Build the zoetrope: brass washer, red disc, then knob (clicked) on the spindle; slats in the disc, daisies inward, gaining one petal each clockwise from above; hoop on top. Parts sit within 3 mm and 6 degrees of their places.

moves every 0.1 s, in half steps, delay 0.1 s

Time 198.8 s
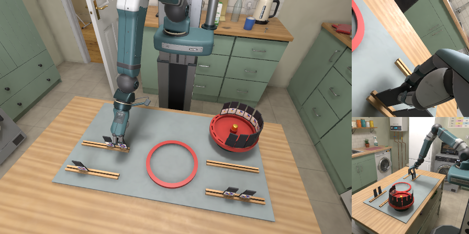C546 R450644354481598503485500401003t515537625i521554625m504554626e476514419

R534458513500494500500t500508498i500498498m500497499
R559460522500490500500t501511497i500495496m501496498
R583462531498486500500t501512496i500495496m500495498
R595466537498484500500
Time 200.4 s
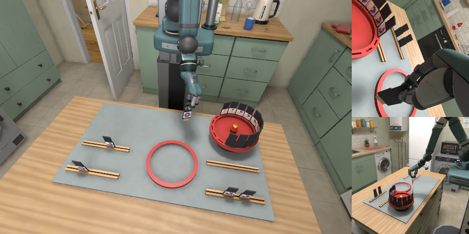C546 R522619381483598488540496408000t516539624i521554625m504553625e510486442

R607478541500470498500
R609480541500470498500
R607484539500470498500
R593494535500474498500
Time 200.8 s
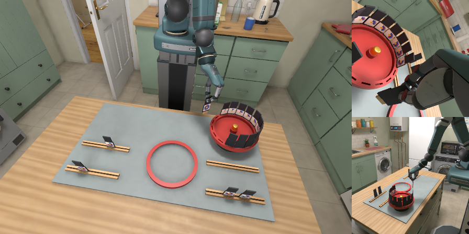C546 R543614389486598484558496419000t516539624i521554625m504553625e517482450

R575506530500480498500
R549526518500488498500t500509497i499494498m501495497
R524542509
R510546502
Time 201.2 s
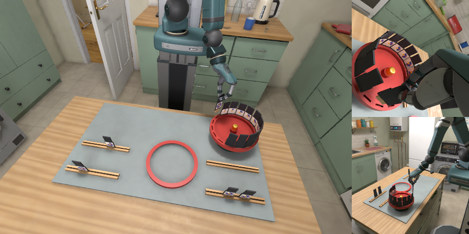C546 R556617394488598482568495427000t516539624i521555625m504553625e523484450

R504538502
R502522502
hold
hold
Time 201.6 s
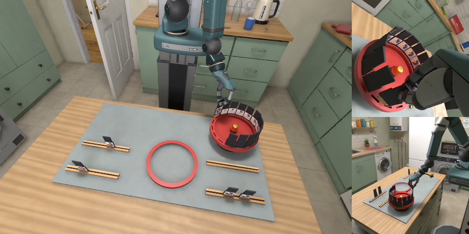C546 R556624394489598483568495427000t516539624i521555625m504553625e528489443

hold
Rt501517494i499490496m500493497
Rt502526488i499484493m500490495
Rt502527487i499483492
Rm501489494
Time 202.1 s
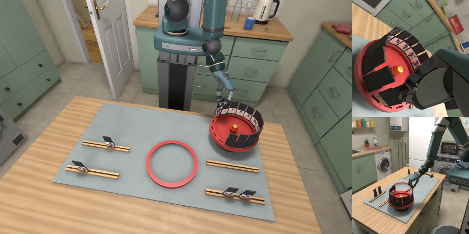C546 R556624394489598483568495427000t516541624i520554625m503552625e528489444

hold
Rt502525488
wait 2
Rt501521491i501487495m501491495
Rt500517493i502490496m501492496
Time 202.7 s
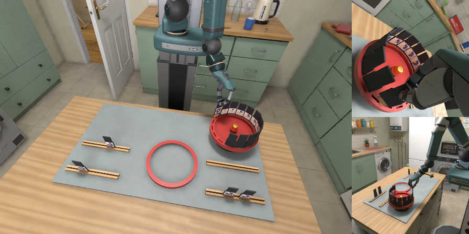C546 R556624394489598483568495427000t515541624i519555625m503552625e528489444

Rt500515494i501491497m502493496
Rt499513495i501492497m502494497
Rt499512496i500493498
Rt498511496i500492497
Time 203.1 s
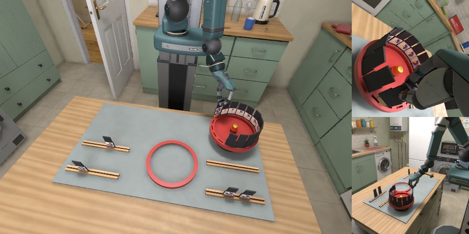C546 R556624394489598483568495427000t516541624i521555625m504553625e528489444

Rt498510496i499493497m500494497
R502502500504504498500i499494498
R504504498506508496500
R506508498504508494500
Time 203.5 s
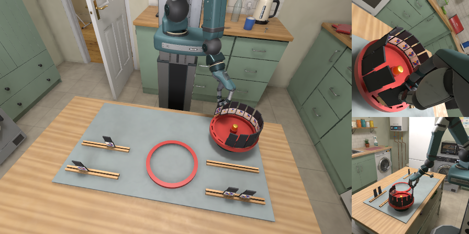C546 R557624394489598485567496425000t515540624i521555625m504553625e528489443

R504510498504506496500
R502512500
R502512500
R504508504500500498500t499510497
